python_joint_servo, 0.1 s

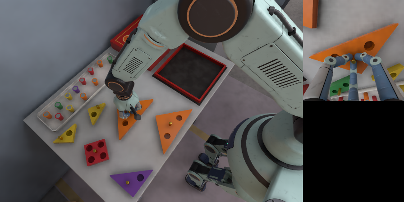R joints -19 43 100 -5 30 -17, 468 171 812, 1 0 -100, 77 64 1, 8, tips 0 -12 146, 10 6 146, -11 6 146. Torso joints 285. Base. Camera 187 365 1514, 30 -37 -88, -79 -61 -1
arm.servo_j([-0.332, 0.754, 1.740, -0.080, 0.522, -0.290])
arm.gripper.move(0.008)
arm.move_thumb(0.000, -0.012, 0.146)
arm.move_index(0.010, 0.006, 0.146)
arm.move_middle(-0.011, 0.006, 0.146)
torso.move(0.285)
base.move(0.000, 0.000, 0.000)

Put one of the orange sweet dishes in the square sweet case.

arm.servo_j([-0.333, 0.739, 1.746, -0.079, 0.531, -0.291])
arm.gripper.move(0.000)
arm.move_thumb(0.000, 0.000, 0.140)
arm.move_index(-0.005, -0.003, 0.137)
arm.move_middle(0.005, -0.003, 0.137)
